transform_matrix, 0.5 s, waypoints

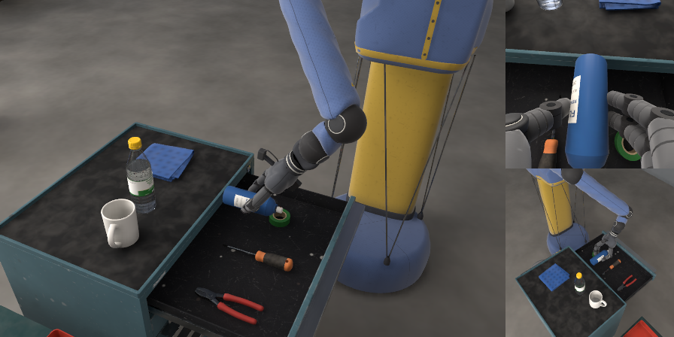R 866 -256 134, -1 -59 -81, -100 0 1, 45, tips 0 -35 176, 15 31 178, -15 32 178. Camera 1746 126 922, -75 -33 -58, -41 91 2
matrix: 0.005 -1.000 -0.006 0.866 -0.808 -0.001 -0.589 -0.256 0.589 0.008 -0.808 0.134; gripper: 0.045; thumb: 0.000 -0.035 0.176; index: 0.015 0.031 0.178; middle: -0.015 0.032 0.178

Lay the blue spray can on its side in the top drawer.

matrix: 0.006 -1.000 -0.006 0.867 -0.808 -0.001 -0.589 -0.256 0.589 0.008 -0.808 0.075; gripper: 0.030; thumb: 0.000 -0.014 0.170; index: 0.015 0.014 0.173; middle: -0.015 0.016 0.173
